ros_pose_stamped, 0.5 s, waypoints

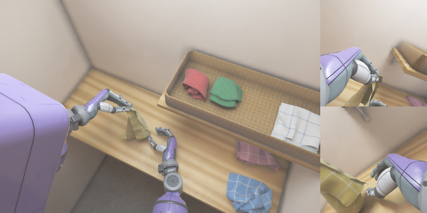R 490 14 848, 27 93 -26, 96 -28 0, 32, tips 15 24 124, 21 70 126, 4 70 126, -13 71 122. L 465 84 1069, 36 -77 -53, -92 -38 -9, 0, tips 15 -40 125, 22 -50 126, 4 -47 126, -13 -47 122. Base. Camera 183 -213 1748, 42 26 -87, 44 -90 -5
right_pose: {position: {x: 0.4902, y: 0.0136, z: 0.8475}, orientation: {x: -0.636, y: -0.476, z: -0.487, w: 0.362}}
right_gripper: {position: 0.0315}
right_thumb: {thumb_x: 0.0151, thumb_y: 0.0236, thumb_z: 0.1244}
right_index: {index_x: 0.0210, index_y: 0.0699, index_z: 0.1256}
right_middle: {middle_x: 0.0039, middle_y: 0.0703, middle_z: 0.1256}
right_ring: {ring_x: -0.0128, ring_y: 0.0708, ring_z: 0.1218}
left_pose: {position: {x: 0.4652, y: 0.0844, z: 1.0693}, orientation: {x: 0.713, y: -0.506, z: 0.423, w: 0.238}}
left_gripper: {position: 0.0000}
left_thumb: {thumb_x: 0.0150, thumb_y: -0.0403, thumb_z: 0.1249}
left_index: {index_x: 0.0219, index_y: -0.0500, index_z: 0.1256}
left_middle: {middle_x: 0.0037, middle_y: -0.0472, middle_z: 0.1261}
left_ring: {ring_x: -0.0128, ring_y: -0.0468, ring_z: 0.1219}
base: {forward: 0.0000, left: 0.0000, turn_left: 0.000}

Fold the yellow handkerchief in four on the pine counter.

right_pose: {position: {x: 0.5037, y: 0.0367, z: 0.8556}, orientation: {x: -0.636, y: -0.477, z: -0.487, w: 0.362}}
right_gripper: {position: 0.0301}
right_thumb: {thumb_x: 0.0151, thumb_y: 0.0246, thumb_z: 0.1244}
right_index: {index_x: 0.0210, index_y: 0.0689, index_z: 0.1256}
right_middle: {middle_x: 0.0038, middle_y: 0.0693, middle_z: 0.1256}
right_ring: {ring_x: -0.0128, ring_y: 0.0698, ring_z: 0.1217}
left_pose: {position: {x: 0.4652, y: 0.0842, z: 1.0692}, orientation: {x: 0.713, y: -0.505, z: 0.423, w: 0.238}}
left_gripper: {position: 0.0002}
left_thumb: {thumb_x: 0.0170, thumb_y: -0.0602, thumb_z: 0.1170}
left_index: {index_x: 0.0199, index_y: -0.0382, index_z: 0.1208}
left_middle: {middle_x: 0.0046, middle_y: -0.0411, middle_z: 0.1228}
left_ring: {ring_x: -0.0128, ring_y: -0.0475, ring_z: 0.1212}
base: {forward: -0.0002, left: 0.0000, turn_left: 0.000}
